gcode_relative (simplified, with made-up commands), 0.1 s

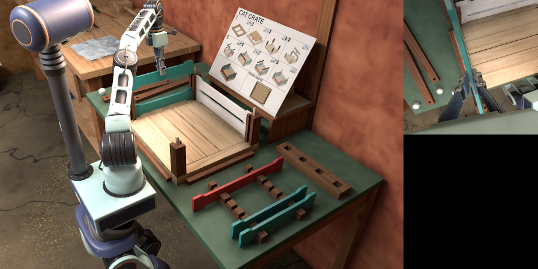R 443 474 248, 0 -13 -99, -1 -99 13, 10. Base. Camera -269 -923 1001, 45 67 -58, 83 -56 0

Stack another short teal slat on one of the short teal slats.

G91 G1 X0.2 Y0.2 Z-2.2 A-0.3 B0.1 C-0.1 S0.3
